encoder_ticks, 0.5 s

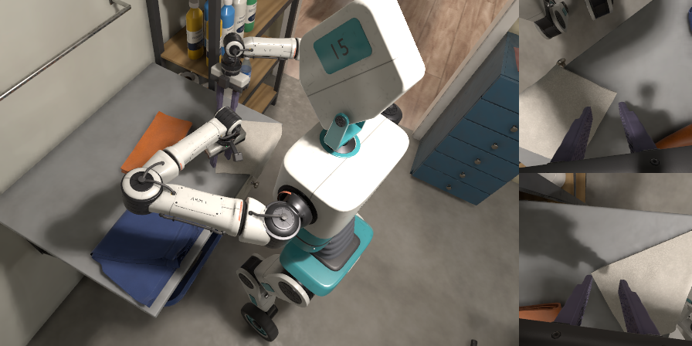R joints 90 23 -88 73 -80 88 -51, 528 -83 231, -9 17 -98, -98 -19 6, 46. L joints 98 37 -96 125 -95 79 77, 386 85 231, 17 -10 -98, 20 98 -7, 46. Torso joints 335. Base. Camera -84 582 1201, 29 -47 -83, -74 -67 12
3075,2308,1051,2873,1138,3054,1472,46,3167,2464,959,3466,969,2949,2929,46,335,0,0,2048

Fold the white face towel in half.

3063,2270,1053,2827,1142,3036,1543,49,3155,2474,953,3458,961,2945,2973,49,335,0,0,2048
